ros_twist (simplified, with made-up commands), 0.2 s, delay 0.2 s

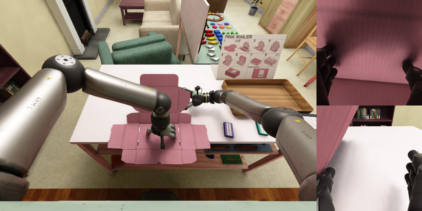R 658 -114 866, 8 97 -22, 99 -6 9, 126, tips 0 -72 146, 23 74 147, 0 74 147, -23 74 147. L 462 -17 821, 22 -3 -98, 1 100 -3, 119, tips 0 70 144, 23 -68 146, 0 -67 147, -23 -67 147. Base. Head 0 52. Camera 129 -1 1485, 62 0 -79, 0 -100 0

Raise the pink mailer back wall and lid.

right_twist: {linear: {x: -0.089, y: 0.021, z: 0.045}, angular: {x: -0.28, y: -0.19, z: 0.15}}
right_gripper: {position: 0.126}
right_thumb: {thumb_x: 0.000, thumb_y: -0.010, thumb_z: -0.001}
right_index: {index_x: 0.000, index_y: 0.000, index_z: 0.000}
right_middle: {middle_x: 0.000, middle_y: 0.000, middle_z: 0.000}
right_ring: {ring_x: 0.000, ring_y: 0.000, ring_z: 0.000}
left_twist: {linear: {x: 0.000, y: 0.000, z: 0.000}, angular: {x: 0.00, y: 0.00, z: 0.00}}
left_gripper: {position: 0.104}
left_thumb: {thumb_x: 0.000, thumb_y: 0.000, thumb_z: 0.000}
left_index: {index_x: 0.000, index_y: 0.000, index_z: 0.000}
left_middle: {middle_x: 0.000, middle_y: 0.000, middle_z: 0.000}
left_ring: {ring_x: 0.000, ring_y: 0.000, ring_z: 0.000}
cmd_vel: {linear: {x: 0.000, y: 0.000}, angular: {z: 0.00}}
head: {pan: 0.00, tilt: 0.00}
